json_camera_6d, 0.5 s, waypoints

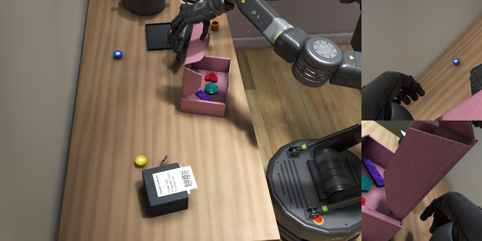R 3 -249 1444, -9 79 60, -36 54 -76, 36, tips 14 12 124, 15 81 126, 6 43 74, -10 40 66, -21 39 59. L 30 -277 1221, -14 60 79, 98 22 0, 64, tips 14 -7 124, 21 -86 125, 4 -86 125, -13 -87 122, -27 -89 109. Base. Camera 1836, 0 -63 -78
{"right": {"position": [0.003, -0.249, 1.444], "rotation": [0.929, 0.288, -0.234, -0.359, 0.537, -0.763], "gripper": 0.036, "thumb": [0.014, 0.012, 0.124], "index": [0.015, 0.081, 0.126], "middle": [0.006, 0.043, 0.074], "ring": [-0.010, 0.040, 0.066], "little": [-0.021, 0.039, 0.059]}, "left": {"position": [0.030, -0.277, 1.221], "rotation": [0.169, -0.771, 0.613, 0.976, 0.218, 0.005], "gripper": 0.064, "thumb": [0.014, -0.007, 0.124], "index": [0.021, -0.086, 0.125], "middle": [0.004, -0.086, 0.125], "ring": [-0.013, -0.087, 0.122], "little": [-0.027, -0.089, 0.109]}, "base": [0.000, 0.000, 0.000]}

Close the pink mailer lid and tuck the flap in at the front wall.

{"right": {"position": [0.002, -0.246, 1.442], "rotation": [0.928, 0.291, -0.233, -0.360, 0.536, -0.763], "gripper": 0.035, "thumb": [0.015, 0.012, 0.124], "index": [0.015, 0.081, 0.126], "middle": [0.006, 0.043, 0.074], "ring": [-0.010, 0.040, 0.066], "little": [-0.021, 0.039, 0.059]}, "left": {"position": [0.034, -0.270, 1.232], "rotation": [0.170, -0.771, 0.614, 0.976, 0.217, 0.003], "gripper": 0.064, "thumb": [0.015, -0.007, 0.124], "index": [0.021, -0.086, 0.125], "middle": [0.004, -0.086, 0.125], "ring": [-0.013, -0.087, 0.122], "little": [-0.027, -0.089, 0.109]}, "base": [0.000, 0.000, -0.001]}
